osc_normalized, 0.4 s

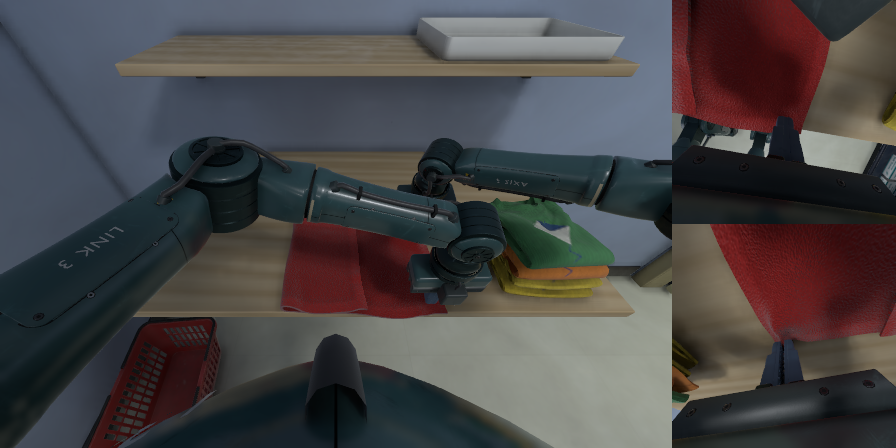R 557 -187 815, 27 -4 -96, 0 100 -4, 4. L 359 -178 815, 14 -5 -99, -1 -100 5, 0. Base. Head 0 45. Camera 111 0 1255, 71 0 -71, 0 -100 0

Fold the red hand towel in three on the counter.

[0.000, -0.002, -0.030, 0.021, 0.000, 0.000, 0.89, 0.001, 0.000, 0.002, 0.028, 0.000, 0.000, 0.73, 0.000, 0.000, 0.000, 0.000, 0.000]
